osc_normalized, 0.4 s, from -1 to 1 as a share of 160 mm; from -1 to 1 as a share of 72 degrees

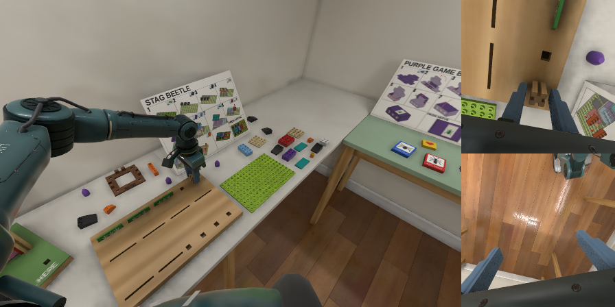R 271 -388 281, 1 1 -100, 0 100 1, 110. L 540 281 47, 0 0 -100, 52 86 0, 33. Base. Camera 110 23 581, 72 20 -66, 27 -96 0

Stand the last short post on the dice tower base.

[0.000, 0.000, 0.000, 0.000, 0.000, 0.000, -1.00, -0.003, 0.000, -0.005, 0.000, 0.000, 0.000, 1.00, 0.000, 0.000, 0.000]
